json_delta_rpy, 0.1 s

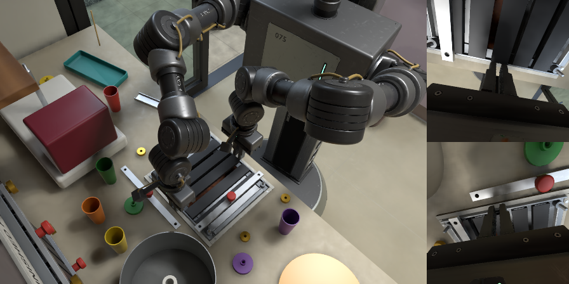R 597 -32 34, 0 0 -100, -12 -99 0, 8. L 359 -3 34, -1 0 -100, -12 -99 0, 8. Base. Camera 855 281 886, -46 -35 -82, -64 77 3

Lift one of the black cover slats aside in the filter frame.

{"right": {"position": {"x": 0.1, "y": -0.6, "z": 4.6}}, "left": {"position": {"x": 0.2, "y": -0.2, "z": 4.5}}}
